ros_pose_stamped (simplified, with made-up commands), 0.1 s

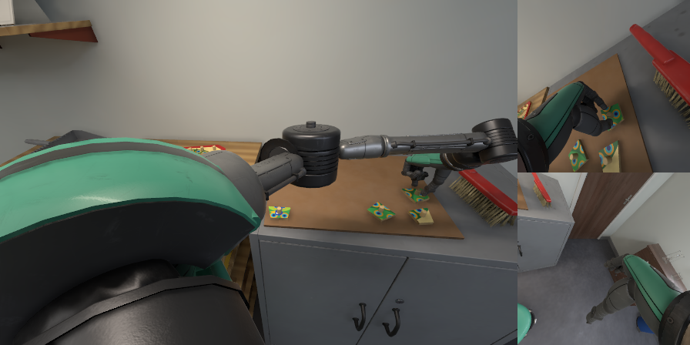R 320 -300 1205, 0 0 -100, 100 0 0, 96, tips 15 -12 123, 21 106 124, 4 106 125, -13 107 122, -28 104 102. L 652 263 945, -1 0 -100, -40 -92 0, 10, tips 15 -29 125, 15 -65 126, 7 -44 74, -10 -40 66, -21 -39 60. Base. Head 60 35. Camera 79 77 1358, 36 71 -60, 86 -50 -7
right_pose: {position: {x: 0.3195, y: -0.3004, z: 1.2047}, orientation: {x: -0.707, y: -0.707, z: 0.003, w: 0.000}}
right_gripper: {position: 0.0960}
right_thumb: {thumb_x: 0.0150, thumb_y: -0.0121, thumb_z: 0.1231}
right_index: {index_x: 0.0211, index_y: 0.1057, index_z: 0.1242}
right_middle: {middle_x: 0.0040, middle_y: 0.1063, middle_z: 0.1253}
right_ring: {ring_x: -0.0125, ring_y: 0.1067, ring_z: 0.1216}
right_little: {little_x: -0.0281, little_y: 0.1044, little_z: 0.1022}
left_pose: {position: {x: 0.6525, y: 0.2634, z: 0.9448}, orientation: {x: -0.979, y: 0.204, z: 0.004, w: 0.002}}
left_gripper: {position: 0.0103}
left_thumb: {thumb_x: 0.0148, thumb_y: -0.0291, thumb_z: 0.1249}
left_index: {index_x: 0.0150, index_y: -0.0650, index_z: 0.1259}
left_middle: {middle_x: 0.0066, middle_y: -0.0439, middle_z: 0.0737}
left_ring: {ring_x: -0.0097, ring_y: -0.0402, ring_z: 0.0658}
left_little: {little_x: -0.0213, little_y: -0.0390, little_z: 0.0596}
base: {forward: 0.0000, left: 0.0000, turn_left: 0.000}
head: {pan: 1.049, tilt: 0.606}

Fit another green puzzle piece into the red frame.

right_pose: {position: {x: 0.3196, y: -0.3004, z: 1.2046}, orientation: {x: -0.707, y: -0.707, z: 0.003, w: 0.000}}
right_thumb: {thumb_x: 0.0149, thumb_y: -0.0120, thumb_z: 0.1231}
right_index: {index_x: 0.0211, index_y: 0.1056, index_z: 0.1243}
right_ring: {ring_x: -0.0126, ring_y: 0.1067, ring_z: 0.1216}
left_pose: {position: {x: 0.6533, y: 0.2630, z: 0.9321}, orientation: {x: -0.979, y: 0.204, z: 0.004, w: 0.002}}
left_gripper: {position: 0.0027}
left_thumb: {thumb_x: 0.0148, thumb_y: -0.0349, thumb_z: 0.1249}
left_index: {index_x: 0.0156, index_y: -0.0581, index_z: 0.1259}
left_middle: {middle_x: 0.0065, middle_y: -0.0441, middle_z: 0.0737}
left_ring: {ring_x: -0.0099, ring_y: -0.0404, ring_z: 0.0655}
left_little: {little_x: -0.0207, little_y: -0.0391, little_z: 0.0589}
base: {forward: 0.0001, left: 0.0000, turn_left: 0.000}
head: {pan: 1.048, tilt: 0.606}
